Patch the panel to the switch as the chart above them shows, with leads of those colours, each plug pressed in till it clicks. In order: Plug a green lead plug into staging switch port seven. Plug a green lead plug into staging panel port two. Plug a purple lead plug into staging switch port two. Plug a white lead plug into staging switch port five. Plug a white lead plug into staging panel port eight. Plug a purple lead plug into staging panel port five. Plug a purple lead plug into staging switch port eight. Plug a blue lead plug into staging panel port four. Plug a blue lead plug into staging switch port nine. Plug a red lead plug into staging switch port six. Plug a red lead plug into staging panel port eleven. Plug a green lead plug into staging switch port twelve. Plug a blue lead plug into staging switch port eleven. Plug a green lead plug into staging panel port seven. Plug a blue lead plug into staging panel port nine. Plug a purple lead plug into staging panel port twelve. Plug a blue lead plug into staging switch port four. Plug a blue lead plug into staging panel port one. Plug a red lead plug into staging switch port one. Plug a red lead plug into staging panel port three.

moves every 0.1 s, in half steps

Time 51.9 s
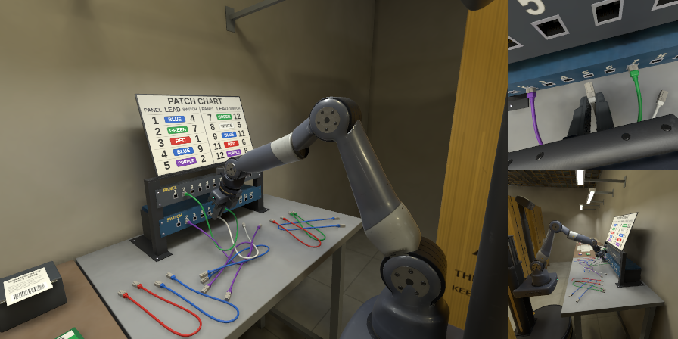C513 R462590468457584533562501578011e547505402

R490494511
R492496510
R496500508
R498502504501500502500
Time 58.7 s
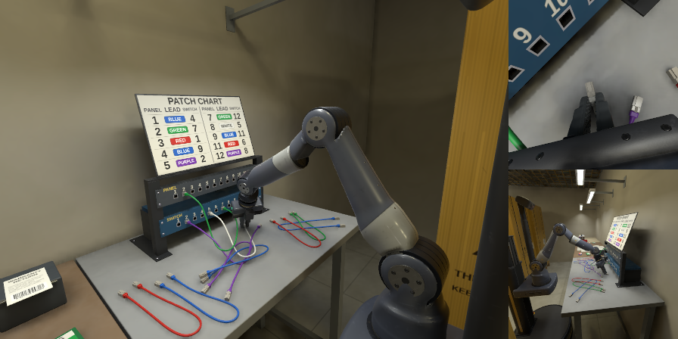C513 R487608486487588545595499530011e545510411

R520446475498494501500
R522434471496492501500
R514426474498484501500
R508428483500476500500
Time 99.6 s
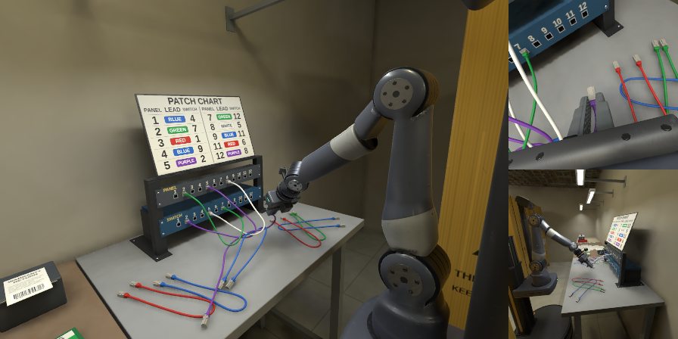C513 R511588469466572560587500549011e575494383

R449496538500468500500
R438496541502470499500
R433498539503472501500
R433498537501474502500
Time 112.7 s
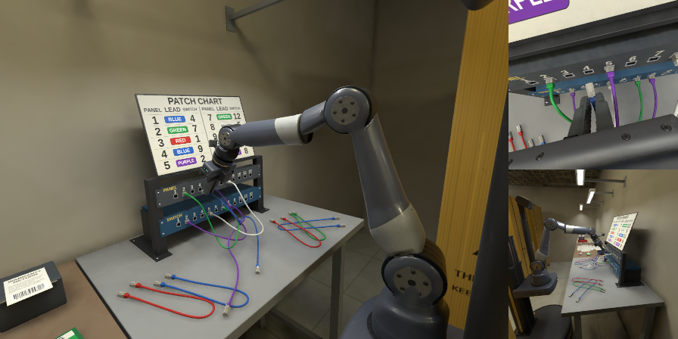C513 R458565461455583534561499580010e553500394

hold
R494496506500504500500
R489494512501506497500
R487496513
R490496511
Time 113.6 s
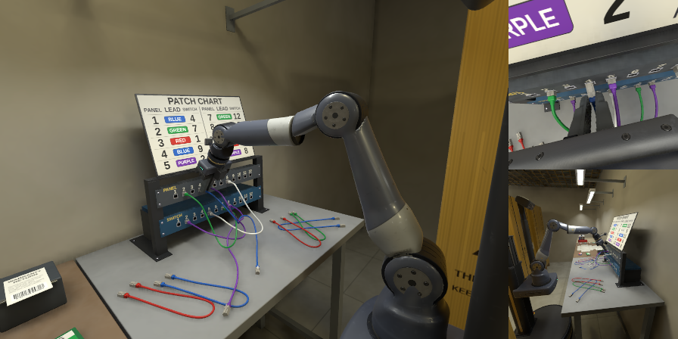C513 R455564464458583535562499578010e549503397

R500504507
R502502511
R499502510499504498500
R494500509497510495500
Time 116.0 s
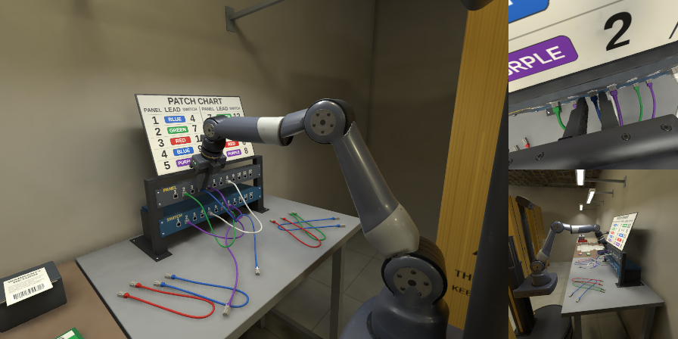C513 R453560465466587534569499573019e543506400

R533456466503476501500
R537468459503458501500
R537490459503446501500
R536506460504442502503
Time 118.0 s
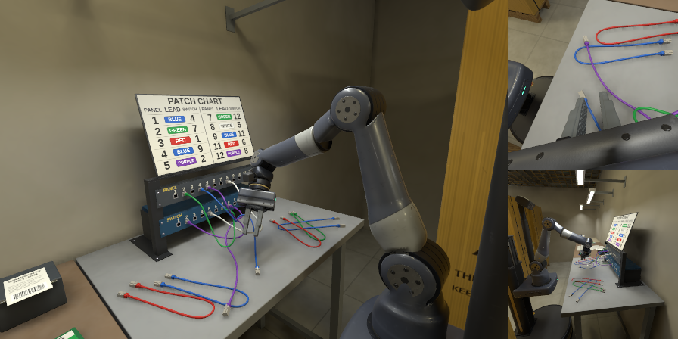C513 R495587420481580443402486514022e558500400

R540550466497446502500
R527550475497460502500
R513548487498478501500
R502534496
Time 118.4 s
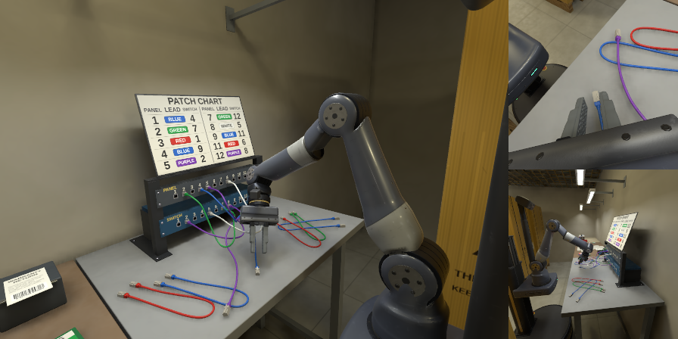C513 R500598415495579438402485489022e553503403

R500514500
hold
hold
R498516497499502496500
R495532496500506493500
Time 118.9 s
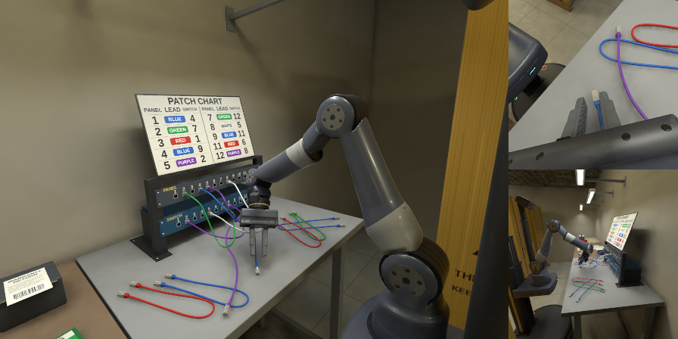C513 R499600415496579438401486490022e551504404

R495536496500506493500
R496530498501504494500
R499526498
R499522498
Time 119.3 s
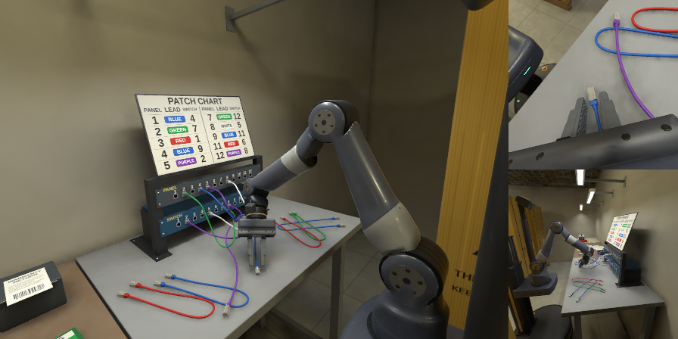C513 R498607414497579439401491493022e547507407

R502514499
R502504499500500500500
hold
hold
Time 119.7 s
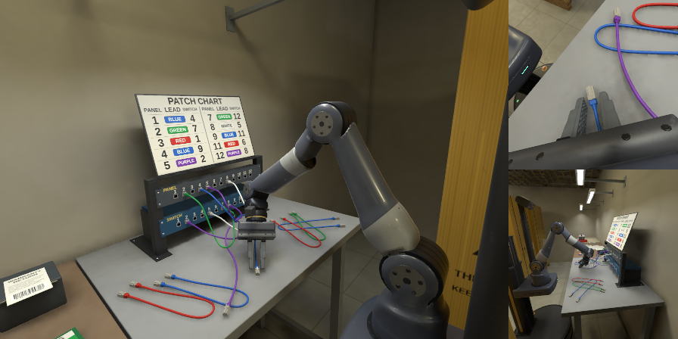C513 R498609414497579439401491493022e546508407

R503502501500500500478
hold
R500502500
hold
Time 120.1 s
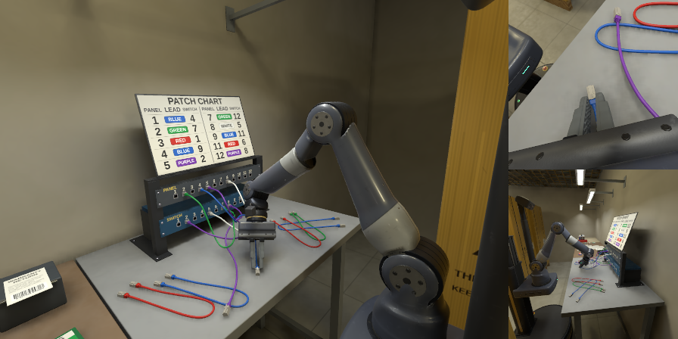C513 R498609414498579438401491493011e546508408

hold
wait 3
R507482510499506496500
R513464523496514491500
R525452538495524489500
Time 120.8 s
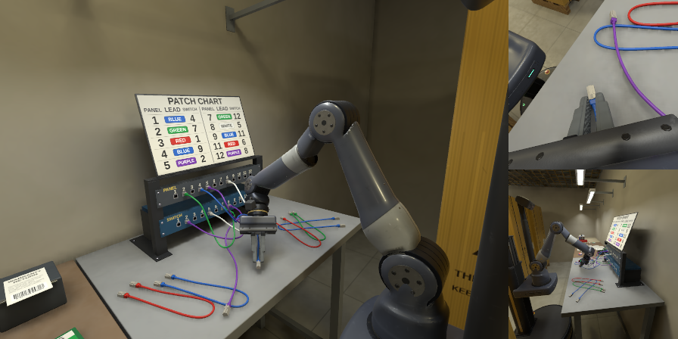C513 R500604418497578437400496500011e548507408

R537452550493532490500
R547462557496538493500
R553474563498542497500
R554484565499544498500
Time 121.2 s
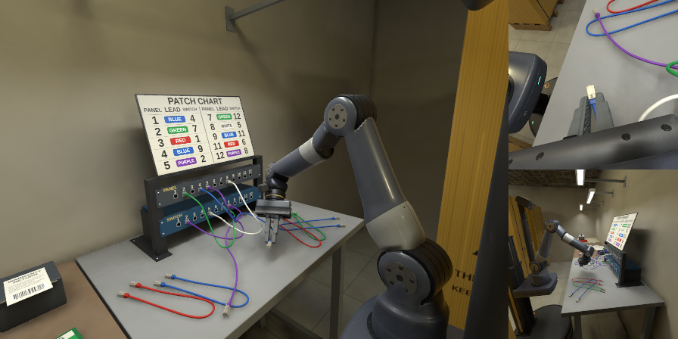C513 R510596431481576438405500530011e558504410

R553488563500544500500
R554488565500546500500
R549486564502550499500
R533488562502556499500
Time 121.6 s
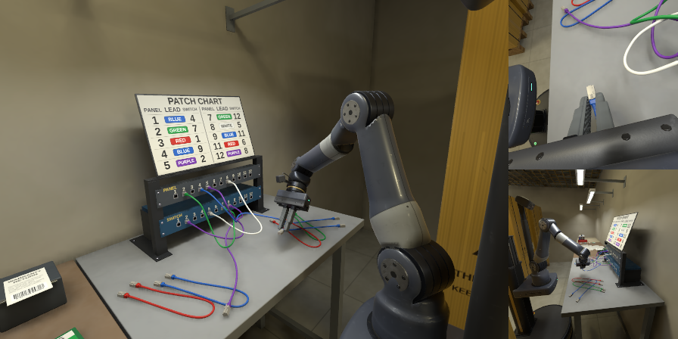C513 R521594445460576450422500563011e568502411

R516490557500558500500
R506490553500562500500
R501490552502562499500
R500492550502562499500
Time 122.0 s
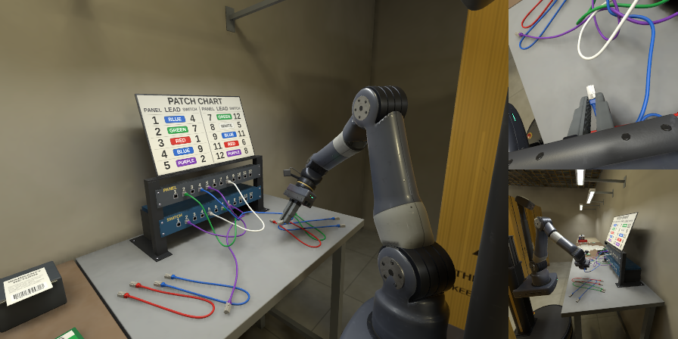C513 R522592457442577473459501591011e574500407

R500492550500562500500
R498490552500564500500
R491490552502562499500
R471492550502560499500
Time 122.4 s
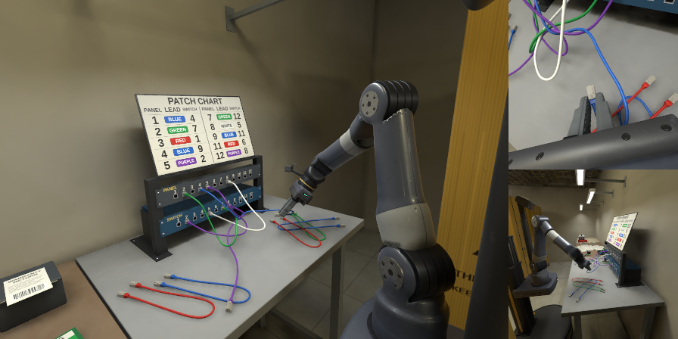C513 R520590469436577503506501600011e576497401

R451492553502562499500
R439492552502560499500
R430492551502556499500
R430494546501548502500
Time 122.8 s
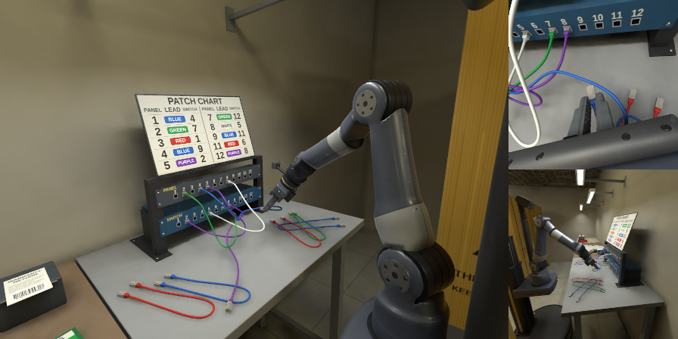C513 R507588480443577530547500588011e571497399

R432494542502540503500
R438496533503528505500
R445500526503516505500
R452502525506506506500
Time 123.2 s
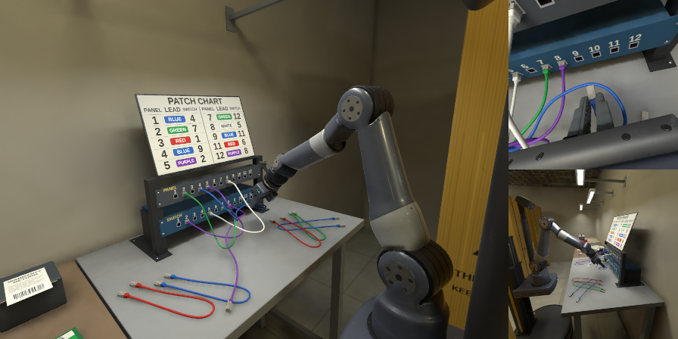C513 R493588487448574541562501578011e564500403

R452504522506500506500
R457506519504498507500
R465504516504498507500
R481502510502498503500
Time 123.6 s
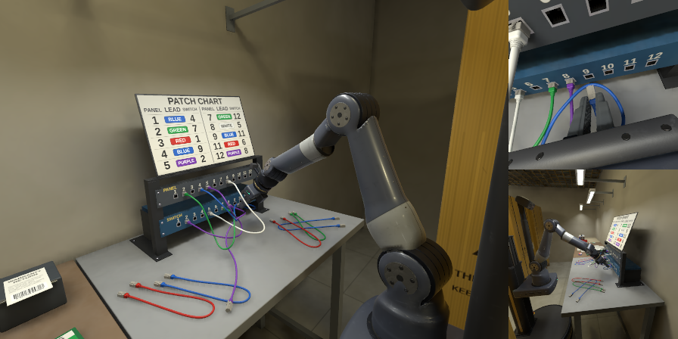C513 R485589491444571543561500579011e559503408

hold
R500498500
hold
R502498499
R508498495497502495500
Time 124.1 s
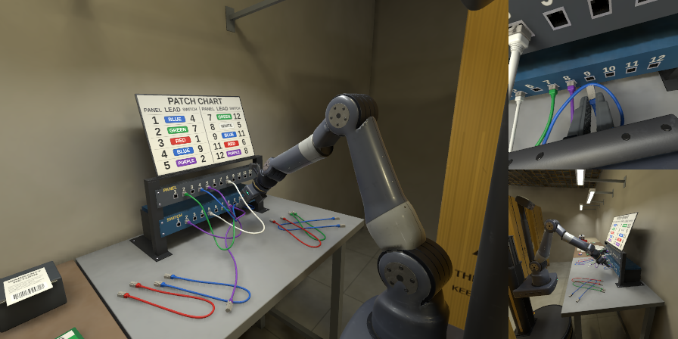C513 R484589491444571543561500579011e558503409

R515496490490504488500
R522492483482508480500
R530492480479510475500
R536490479477508472500
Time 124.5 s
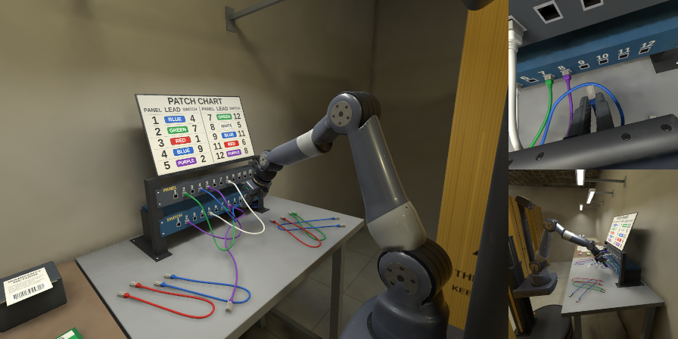C513 R490588488459584535566501575011e559502407

R542486477475508473500
R547480476475506473500
R550474474475502473500
R550464474479500478500
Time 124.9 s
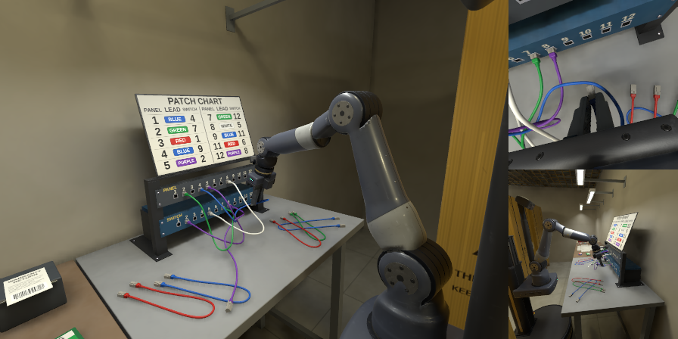C513 R500583482477595520568501573011e559502406

R547456476486500485500
R536454481
R524456489501498502500
R511474495
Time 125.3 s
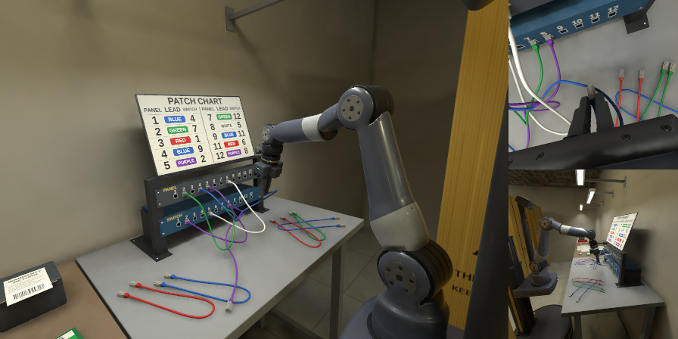C513 R507574479480597517568501573011e564500402

R503492498501500502500
hold
hold
R492500505506500506500
R480504513511500510500
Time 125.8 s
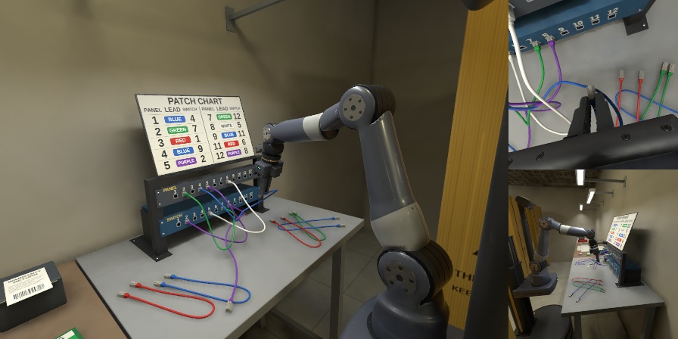C513 R506574480479596518568501573011e564499401

R468508521515500516500
R460512526520500523500
R455516530523500523500
R452522529523500523500
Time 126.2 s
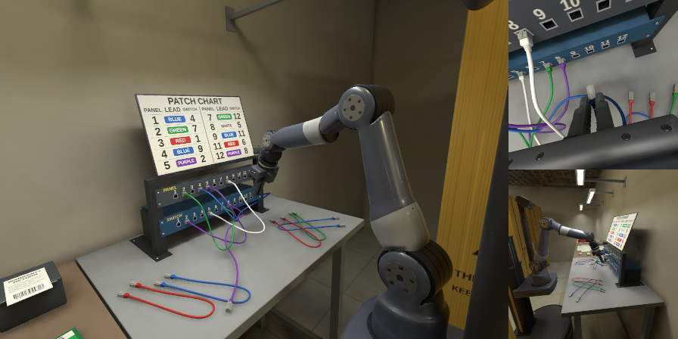C513 R497577485465588531568501573011e563499402

R453530524519498521500
R458534520518496520500
R465536516517494518500
R472534511515490516500
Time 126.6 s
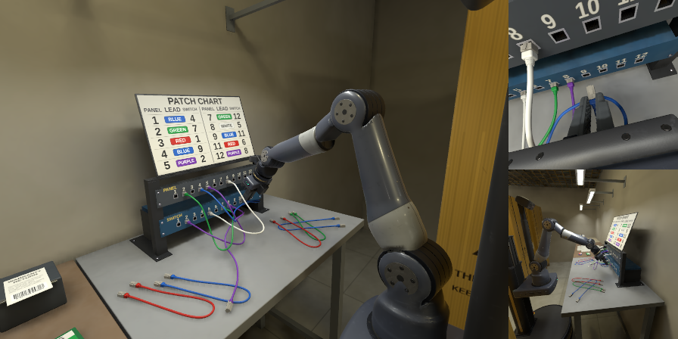C513 R487584490452577541566501575011e560502405

R481530508512490514500
R489522505508492512500
R495510503
R500502500
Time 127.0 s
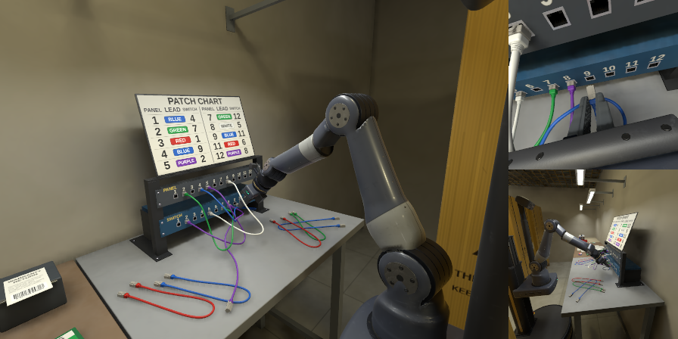C513 R484589491444571543561501579011e558503409

hold
hold
R498498501502500499500
R493496504503500498500
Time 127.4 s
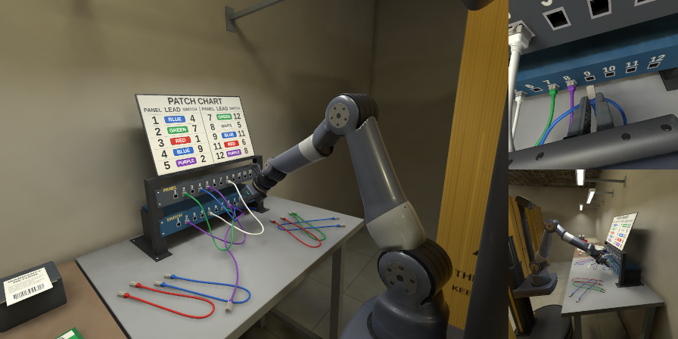C513 R484589492444571543561500579011e558503408

R491494508
R489494509
R491496508500502500500
R493500507
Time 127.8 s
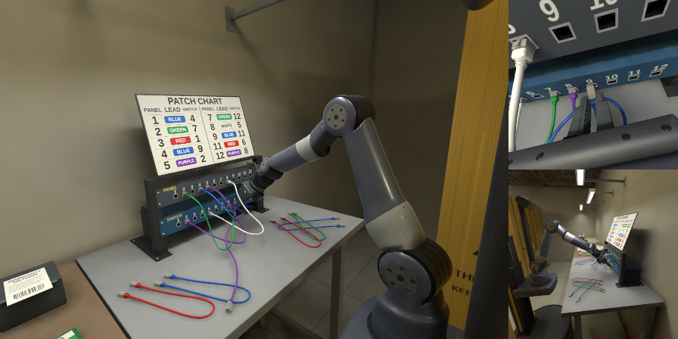C513 R482588493445571544561499579011e557504409

R496504505
R498508504
R500508507
R502502511500500500500
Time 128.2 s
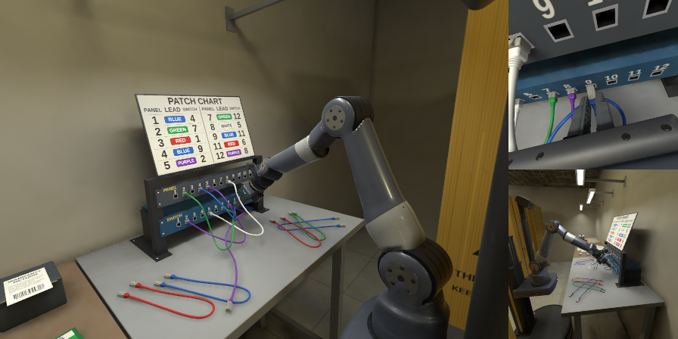C513 R482589494445571544561499579011e556505410

R499500510498504497500
R494498506496508493500
R493496504493512493500
R491496504493514493500
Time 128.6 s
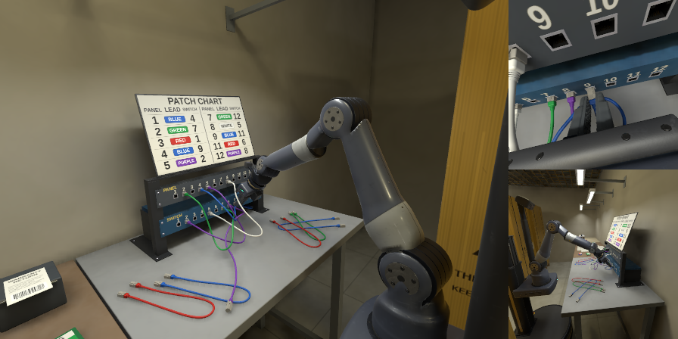C513 R481589495450575543565500576011e555505411

R492496505497510495500
hold
hold
hold
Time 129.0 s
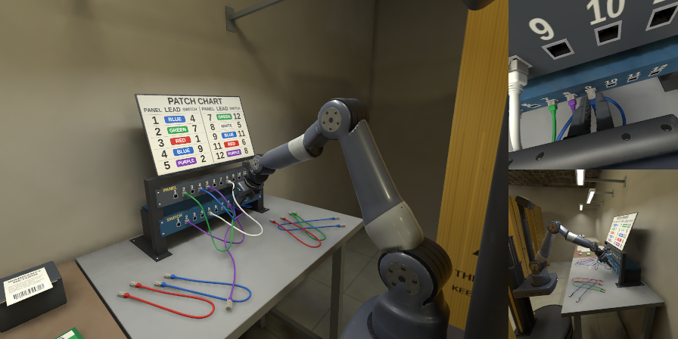C513 R481589495453577544568499573011e554506411

hold
hold
hold
hold
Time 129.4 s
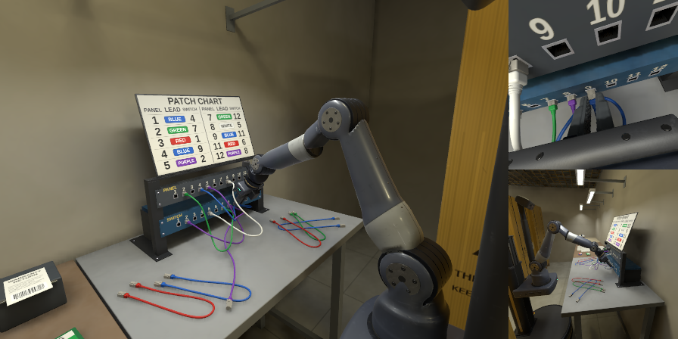C513 R481589495454577544568499573011e554506411

R496498505
R493498507
R487498513
R480498518
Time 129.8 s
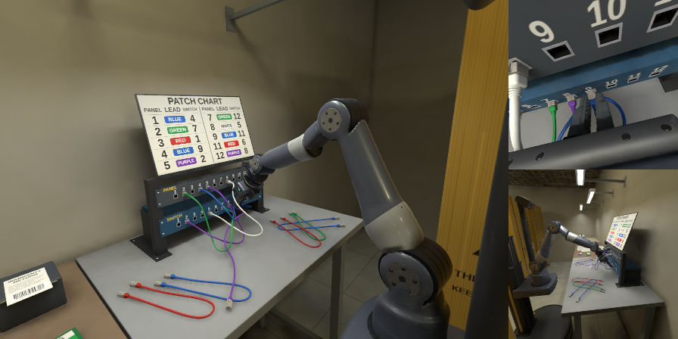C513 R480589495454577544568499573011e553506411

R479498519
R480498520
R482498517
R484498515
